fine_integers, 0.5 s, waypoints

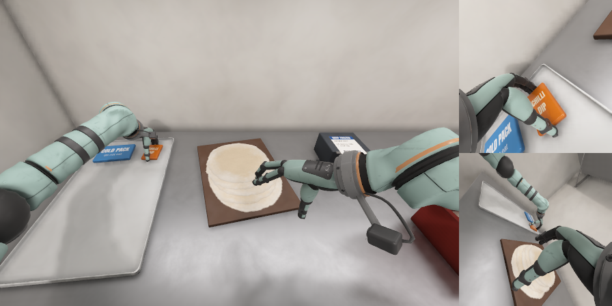R 440 -92 1004, 18 25 -95, 55 78 31, 81, tips 13 -10 103, 18 89 104, 3 90 106. L 750 278 876, 1 0 -100, -100 -2 -1, 75, tips 12 9 104, 18 -77 105, 4 -78 105. Base. Head 0 24. Camera 214 0 1282, 79 0 -62, 0 -100 0
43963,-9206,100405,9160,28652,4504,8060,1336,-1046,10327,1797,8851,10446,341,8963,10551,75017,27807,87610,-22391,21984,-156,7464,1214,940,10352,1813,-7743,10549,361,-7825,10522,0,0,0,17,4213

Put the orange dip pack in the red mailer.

44061,-9175,100339,9133,28672,4549,8037,1305,-1040,10375,1811,8951,10375,336,8978,10549,74952,28961,90204,-22366,21966,-196,5910,1518,-3862,10252,1692,-4854,10220,359,-6328,10321,8,-59,-2,21,4219
